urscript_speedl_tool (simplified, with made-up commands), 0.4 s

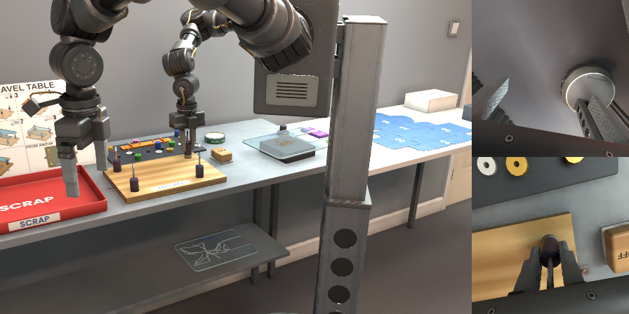R -154 544 1490, 0 100 0, 85 0 53, 24. L -266 351 792, 0 100 0, 16 0 99, 110. Base. Camera 1453, 1 36 93, 100 -2 0

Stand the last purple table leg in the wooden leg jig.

right: speedl(in_tool([0.000, 0.000, 0.029, 0.00, 0.00, 0.00]), a=5)
right: rq_move(214)
left: speedl(in_tool([0.000, 0.000, 0.000, 0.00, 0.00, 0.00]), a=5)
left: rq_move(0)
set_base([0.000, 0.000, 0.000])
